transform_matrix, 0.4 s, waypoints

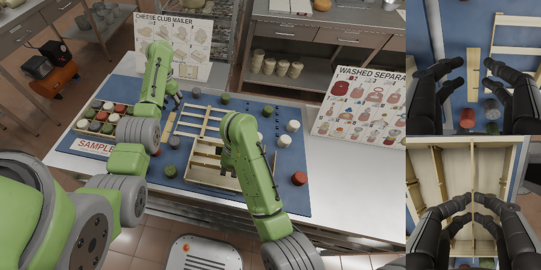R 393 -19 81, 1 -2 -100, -100 -1 -1, 0, tips 19 -7 146, 18 6 146, -18 5 146, -18 -7 146. L 639 279 90, 0 0 -100, 2 -100 0, 29, tips 18 23 147, 18 -23 146, -18 -23 147, -18 23 146. Base. Head 12 56. Camera 103 16 712, 55 12 -83, 21 -98 0
right matrix: 0.010 -1.000 0.014 0.393 -1.000 -0.010 -0.018 -0.019 0.018 -0.014 -1.000 0.081; gripper: 0.000; thumb: 0.019 -0.007 0.146; index: 0.018 0.006 0.146; middle: -0.018 0.005 0.146; ring: -0.018 -0.007 0.146
left matrix: 1.000 0.016 0.001 0.639 0.016 -1.000 0.003 0.279 0.001 -0.003 -1.000 0.090; gripper: 0.029; thumb: 0.018 0.023 0.147; index: 0.018 -0.023 0.146; middle: -0.018 -0.023 0.147; ring: -0.018 0.023 0.146
base: 0.000 0.000 0.000
head: 0.208 0.977

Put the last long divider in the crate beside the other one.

right matrix: 0.010 -1.000 0.014 0.394 -1.000 -0.010 -0.015 -0.021 0.016 -0.013 -1.000 0.063; gripper: 0.001; thumb: 0.018 0.016 0.132; index: 0.018 -0.028 0.122; middle: -0.018 -0.029 0.122; ring: -0.018 0.022 0.129
left matrix: 1.000 0.015 0.000 0.639 0.015 -1.000 0.003 0.279 0.000 -0.003 -1.000 0.090; index: 0.018 -0.023 0.147
head: 0.211 0.977
